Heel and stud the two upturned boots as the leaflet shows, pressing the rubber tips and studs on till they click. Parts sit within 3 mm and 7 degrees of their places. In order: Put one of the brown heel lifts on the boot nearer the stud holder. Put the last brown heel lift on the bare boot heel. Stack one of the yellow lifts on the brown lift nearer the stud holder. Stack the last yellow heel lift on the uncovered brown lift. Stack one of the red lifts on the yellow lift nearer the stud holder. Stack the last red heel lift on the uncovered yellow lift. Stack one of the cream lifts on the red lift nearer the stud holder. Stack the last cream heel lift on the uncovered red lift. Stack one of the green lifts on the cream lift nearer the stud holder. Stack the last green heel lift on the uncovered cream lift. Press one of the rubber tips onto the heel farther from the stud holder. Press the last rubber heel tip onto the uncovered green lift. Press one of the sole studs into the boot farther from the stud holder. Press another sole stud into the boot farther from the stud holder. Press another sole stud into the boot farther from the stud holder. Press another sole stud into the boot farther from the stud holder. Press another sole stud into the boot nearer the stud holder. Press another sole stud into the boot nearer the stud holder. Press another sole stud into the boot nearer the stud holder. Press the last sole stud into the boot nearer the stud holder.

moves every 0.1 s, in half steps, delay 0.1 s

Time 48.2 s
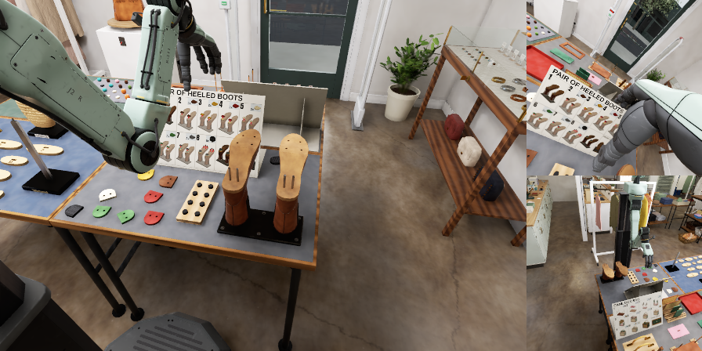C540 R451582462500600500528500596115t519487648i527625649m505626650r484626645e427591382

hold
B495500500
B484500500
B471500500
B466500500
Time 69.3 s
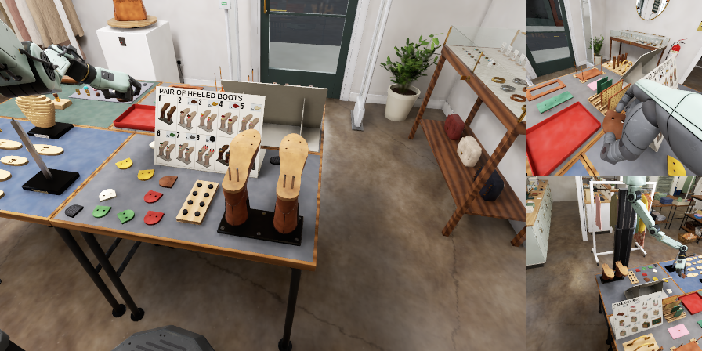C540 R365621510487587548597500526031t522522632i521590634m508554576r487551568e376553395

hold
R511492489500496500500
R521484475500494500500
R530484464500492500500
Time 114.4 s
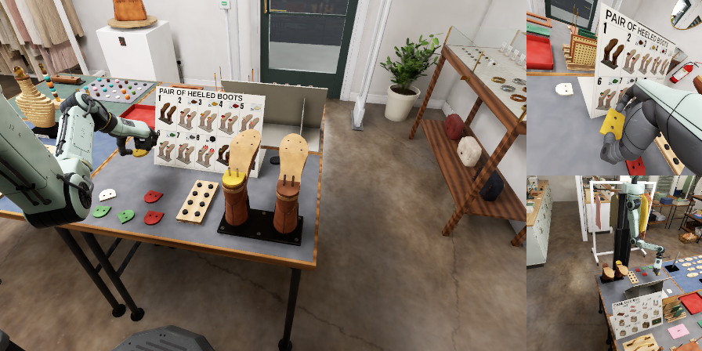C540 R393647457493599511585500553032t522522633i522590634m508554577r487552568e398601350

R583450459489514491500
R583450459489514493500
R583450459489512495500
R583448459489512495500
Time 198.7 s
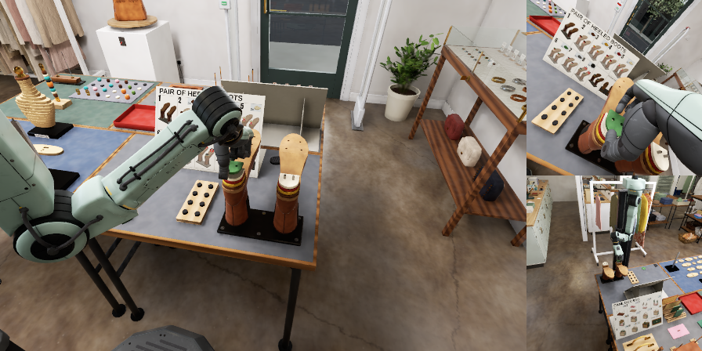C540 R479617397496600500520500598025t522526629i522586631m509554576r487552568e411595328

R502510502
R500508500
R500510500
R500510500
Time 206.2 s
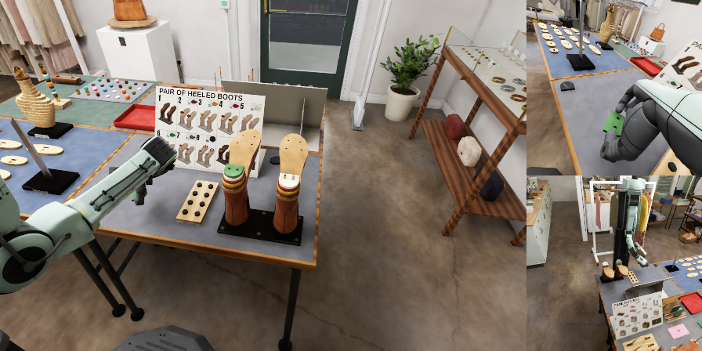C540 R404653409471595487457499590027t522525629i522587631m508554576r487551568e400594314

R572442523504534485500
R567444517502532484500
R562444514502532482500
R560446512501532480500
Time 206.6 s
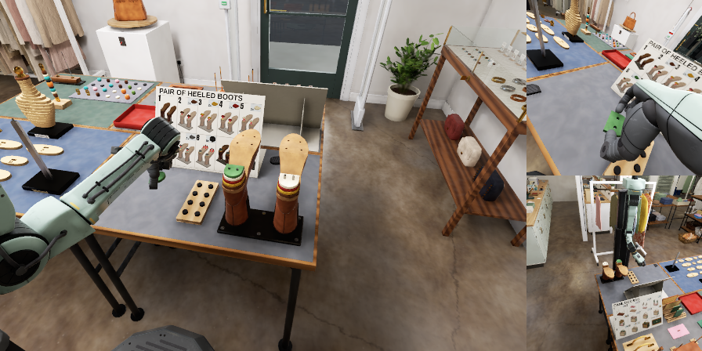C540 R420640414479598496481500598027t522525629i522587631m508554576r487551568e399594314

R558446509501532480500
R555446507502532482500
R553448503500534482500
R553450501498534484500
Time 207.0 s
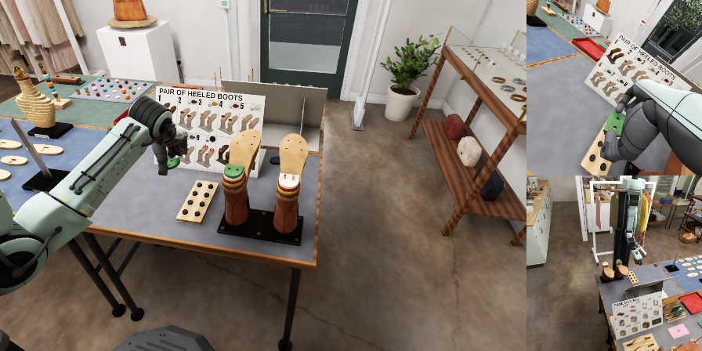C540 R433629416492600501506500600027t522525629i522587631m508554576r487551568e398594313

R552450497498534488500
R551450491497536492500
R551454487497536496500
R553456487500536498500
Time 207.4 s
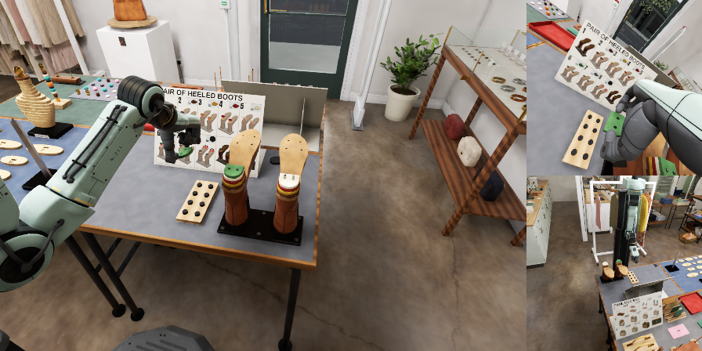C540 R444618415499600500533500595027t523525629i522587631m508554576r487551568e400594315

R552460485500538498500
R552464483498538498500
R554468481498536500500
R556472480500536502500t499507498i502490496r500501499
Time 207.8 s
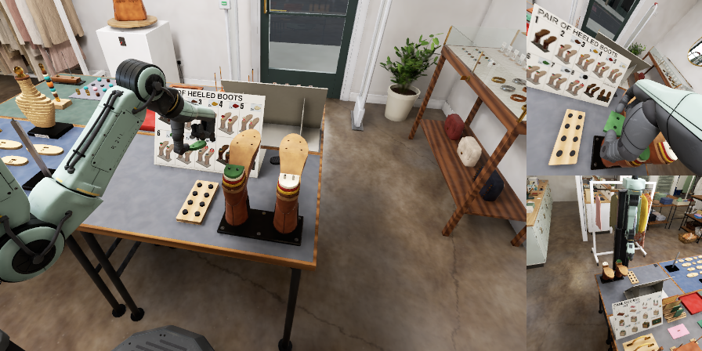C540 R456609411499600501558500582027t523525629i522587631m508554576r487551568e402595320

R558476480503536504500
R560484480507534505500
R562488480509534507500
R564492477511534509500
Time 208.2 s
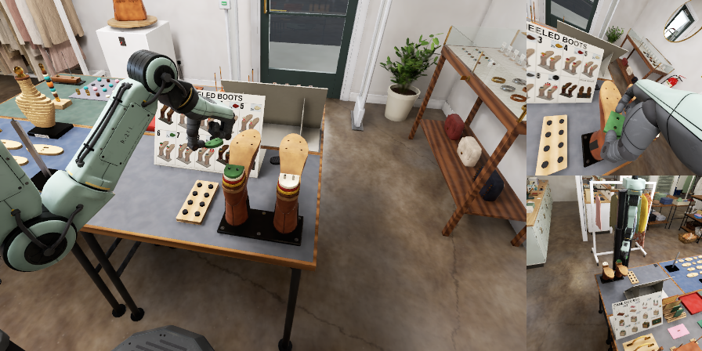C540 R469605407495600506577500563027t522525630i523587631m508554576r487552567e405595325

R564496477513532508500
R564500479515532506500
R564502479515532506500
R566506479515532506500
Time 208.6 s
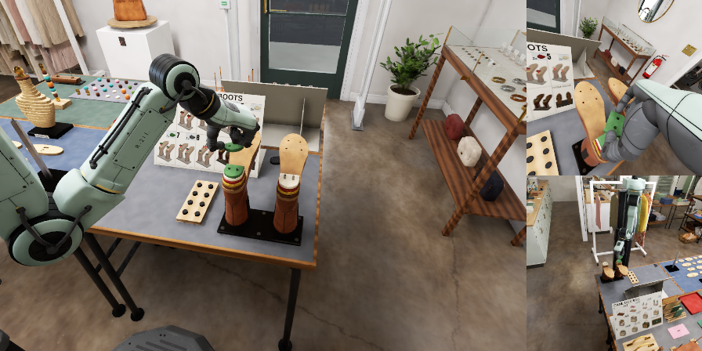C540 R483604402491598518591500542027t522525630i523587631m508554576r487552567e407595327

R568508479515534504500
R568508477512534502500
R568508477512534500500
R570512479510536499500
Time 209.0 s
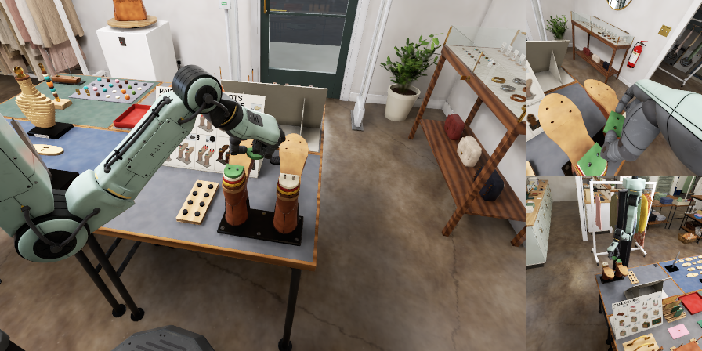C540 R498605398493595531598501518027t522525630i523587631m508554576r487552567e410595329

R570516479506536497500
R566522479502536498500
R560526482500532498500
R541530489500522498500
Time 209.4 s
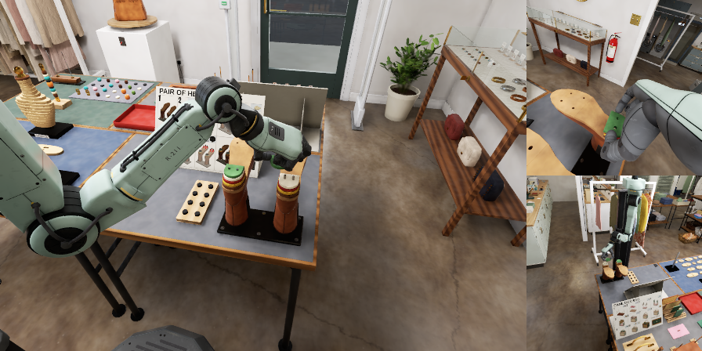C540 R513609393502594535600501491027t522525630i523587631m508554576r487552567e414594331

R523530493500512498500
R508520497500506498500
hold
hold
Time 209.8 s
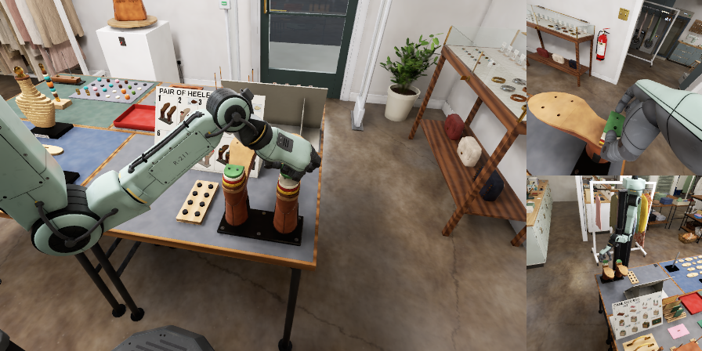C540 R518614392506593535599500483027t522525630i523587631m508554576r487552567e416594331

hold
hold
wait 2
R498502500
R498506500498502498500
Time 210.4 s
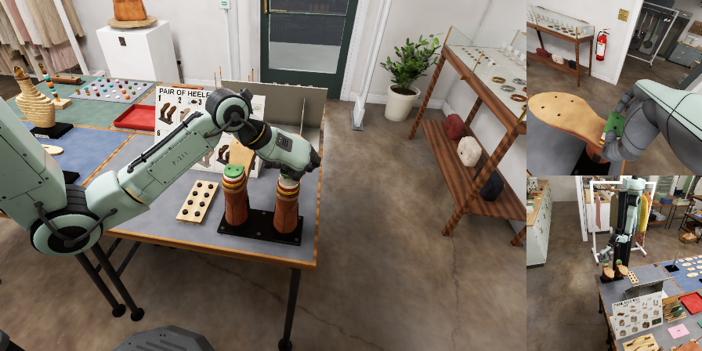C540 R518614392506593535599500483027t522525630i523587631m508554576r487552567e415594331

R498508500
R498508502500502498500
R498508500
R502510500500500498500
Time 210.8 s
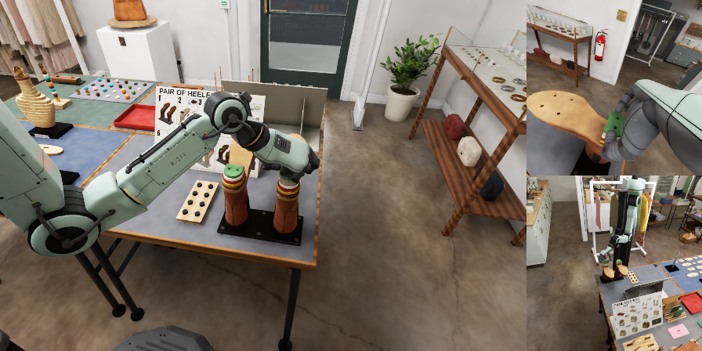C540 R518616392508594534598498482027t522525630i523587631m508554576r487552567e414594331

R504510497
R500510500
R498510500
R500512500
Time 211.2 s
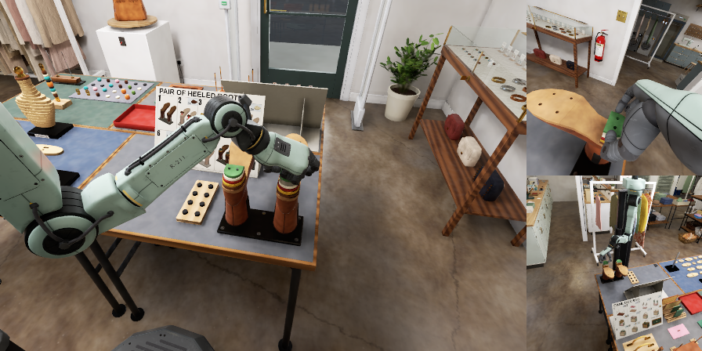C540 R518618392508594534598498482027t522524630i523587631m508554576r487552567e414594331

R500510500
R500510500
R500508500
hold
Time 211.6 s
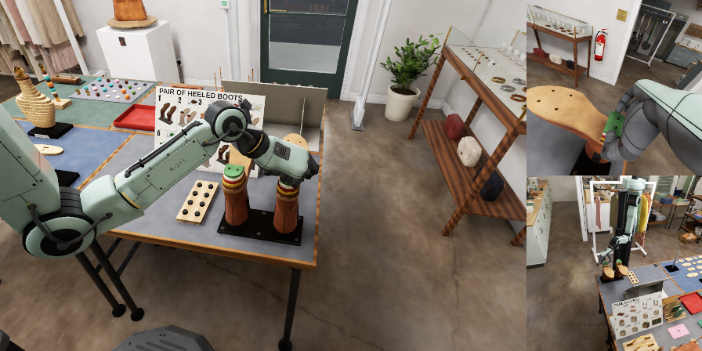C540 R518620392509594534598498482027t522524630i523587631m508554576r487552567e413594330

hold
R500500500t500504499i500495499
R500498500t500501500i500499500
R500494500t500499500i500501500
R500488500
R500480500t500498500i500502500
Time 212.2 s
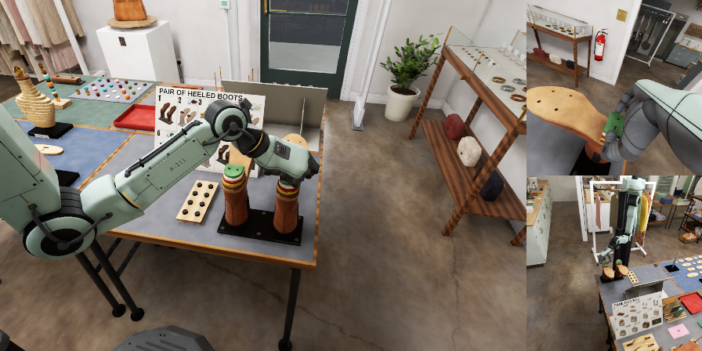C540 R518619392508594534598498482028t522524630i523587631m508554576r487552567e413594330

R498472500m500499505r500498505
R484462504t500500499m500498509r500498506
R465454507m500498509r500499506
R439454512500496500500m500500507r500499507
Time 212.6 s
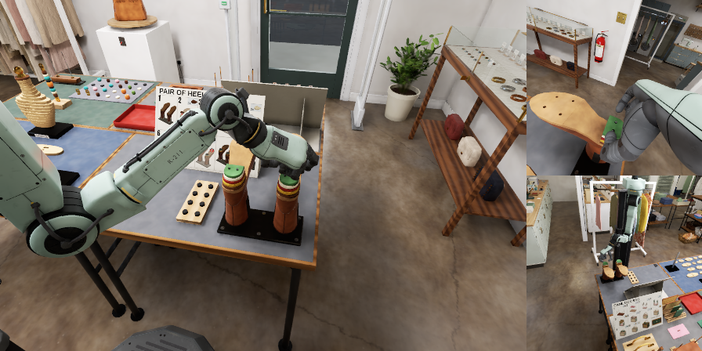C540 R515612393509594534598498482029t522523629i522589631m508552583r487550572e414594331

R416460517498494502500m500500505r500499506
R404468519496494503500i499500499r500499505
R400478521494494503500
R398488524490492503500
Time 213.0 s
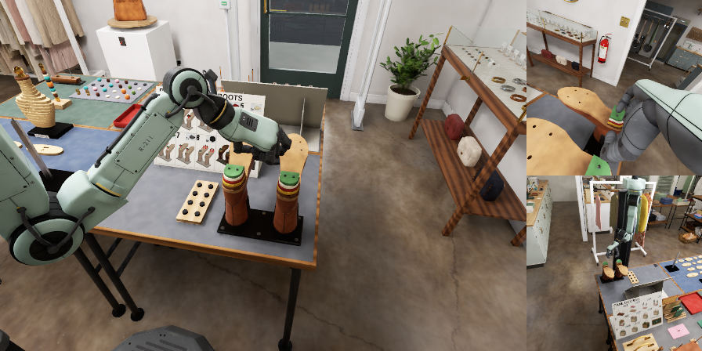C540 R497604396508594533599497485028t522523629i522589630m508552589r487549579e408595327

R399496528486492504500
R401506529483492506500
R405514529481492507500
R405524531480490505500
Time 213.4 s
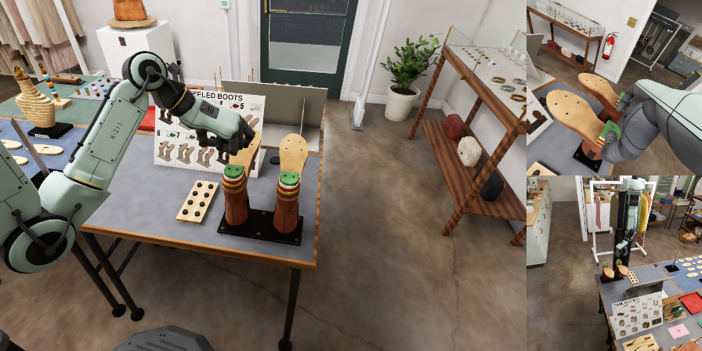C540 R475604401505597523599498490028t522523629i522589630m508552589r487549579e405595324

R405534533478490505500
R407544530479492507500
R411550530481492507500
R415556525482494504500
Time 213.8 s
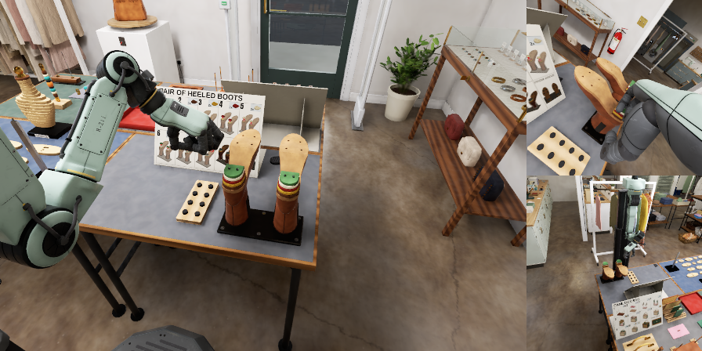C540 R454612407502600508600499496028t522523629i522589630m508552589r487549579e405595325

R416562521488496504500
R416564519494496503500
R418564517
R418564517
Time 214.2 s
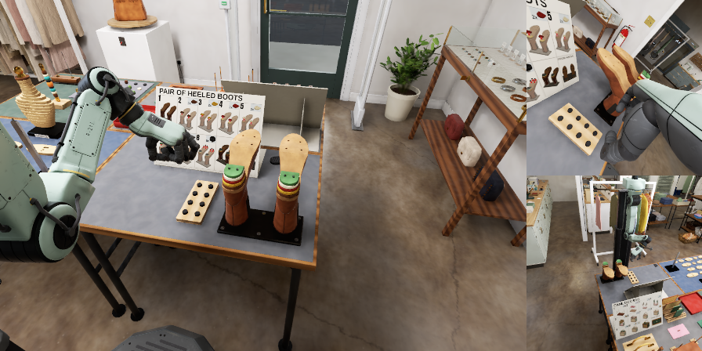C540 R436625411501600500600499499028t522523629i522589630m508552589r487549579e406595325

R418564519
R416562521501502504500
R415560525
R413556528502502502500
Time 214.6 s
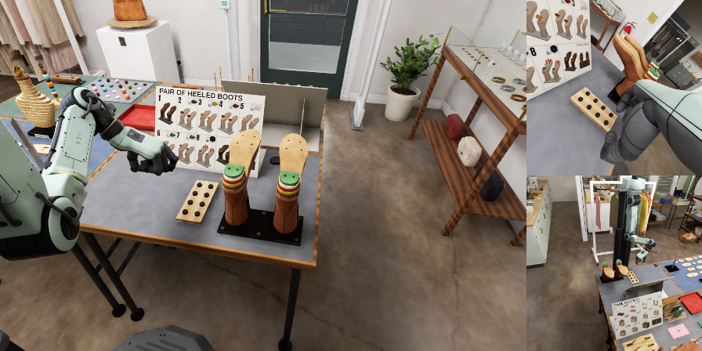C540 R417639415501600500600499498028t522523629i522589630m508552589r487549579e405595328

R413552530504502501500
R411548532506502503500
R409546532508504503500
R407542530508506503500
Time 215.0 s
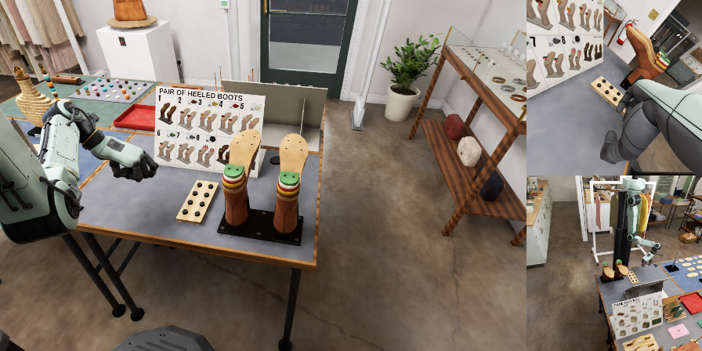C540 R398650422501600504600499496028t522523629i522589630m508552589r487549579e401594336

R405540529508506503500
R402536523508506501500
R401532517508508501500
R400526503508510503500
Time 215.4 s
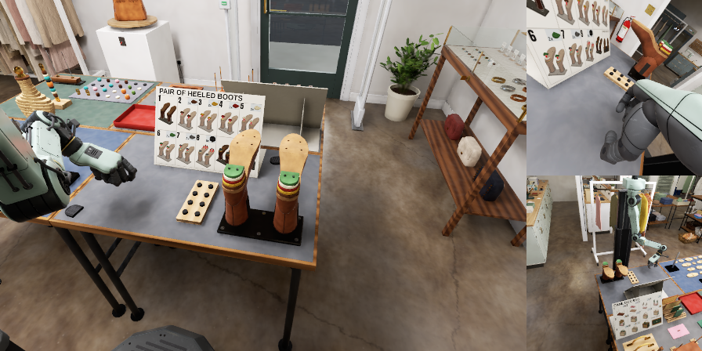C540 R377658428502599511600499491028t522523629i522589630m508552589r487549579e392592347

R399522487508512501500
R403514466508514501500
R409508452506516501500
R422508442502518502500
